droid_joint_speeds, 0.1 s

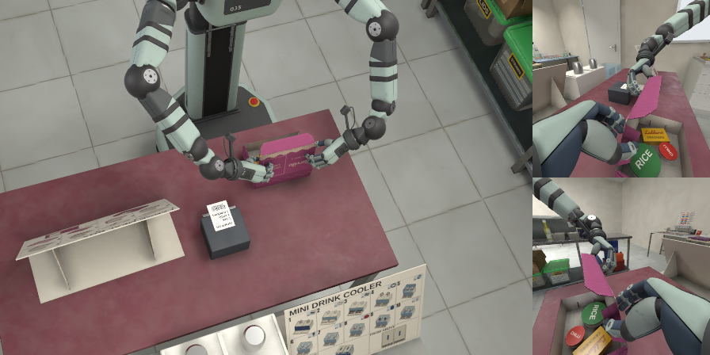R joints 88 36 56 75 4 -41 -50, 521 -76 148, -50 54 -68, 75 66 -1, 25, tips 14 21 104, 18 59 105, 4 58 106, -11 59 102. L joints 93 22 26 62 -39 -44 -21, 528 77 147, -53 -50 -68, -69 72 1, 25, tips 13 -21 104, 17 -58 105, 4 -58 105, -10 -59 102. Torso joints 817. Base. Camera 1289 -553 1876, -37 24 -90, 35 93 11

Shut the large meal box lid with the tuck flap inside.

[0.15, 0.10, -0.28, 0.52, -0.17, 0.51, -0.36, 0.66, -0.003, -0.017, 0.000, 0.000, 0.018, 0.000, 0.000, 0.000, 0.000, 0.000, 0.000, 0.000, 0.33, -0.07, -0.48, 0.73, -0.05, 0.71, -0.63, 0.64, 0.000, 0.012, 0.000, 0.000, -0.011, 0.000, 0.000, -0.011, 0.000, 0.000, -0.009, 0.000, 0.002, 0.000, 0.000, 0.00]
